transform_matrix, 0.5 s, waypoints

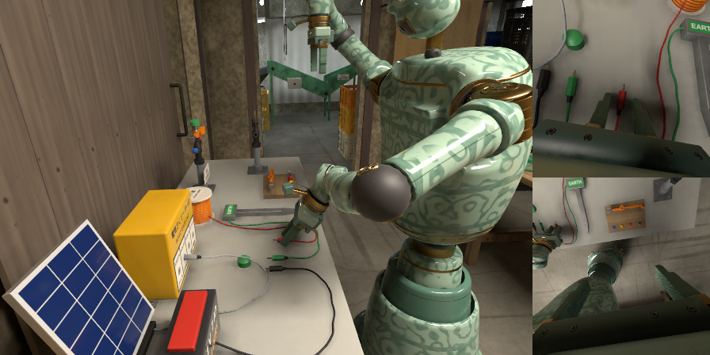R 308 -273 433, 0 0 -100, 0 -100 0, 110. L 469 56 17, 56 -13 -82, -22 -97 1, 34. Base. Camera 571 813 499, -7 -93 -37, -100 9 -4
right matrix: 1.000 -0.002 -0.001 0.308 -0.002 -1.000 0.002 -0.273 -0.001 -0.002 -1.000 0.433; gripper: 0.110
left matrix: 0.800 -0.225 0.556 0.469 -0.181 -0.974 -0.133 0.056 0.572 0.005 -0.820 0.017; gripper: 0.034
base: 0.000 0.000 0.000

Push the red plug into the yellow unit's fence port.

right matrix: 1.000 -0.002 0.000 0.308 -0.002 -1.000 0.002 -0.273 0.000 -0.002 -1.000 0.433
left matrix: 0.800 -0.225 0.557 0.468 -0.181 -0.974 -0.134 0.055 0.572 0.006 -0.820 0.017; gripper: 0.000
base: 0.000 0.000 -0.001
